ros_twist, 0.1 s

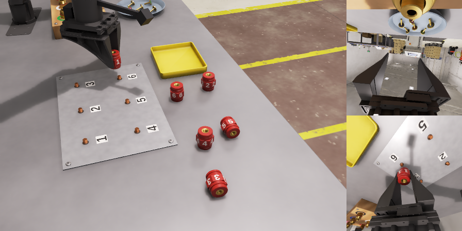R 338 -78 54, -2 -1 -100, -41 -91 2, 27. L 358 296 106, 89 -6 -46, 10 99 7, 75. Camera 395 -759 435, 8 78 -63, 99 -12 -2

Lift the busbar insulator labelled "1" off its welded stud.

right_twist: {linear: {x: 0.002, y: 0.002, z: -0.003}, angular: {x: 0.00, y: 0.00, z: 0.00}}
right_gripper: {position: 0.024}
left_twist: {linear: {x: 0.000, y: 0.000, z: 0.000}, angular: {x: 0.00, y: 0.00, z: 0.00}}
left_gripper: {position: 0.075}
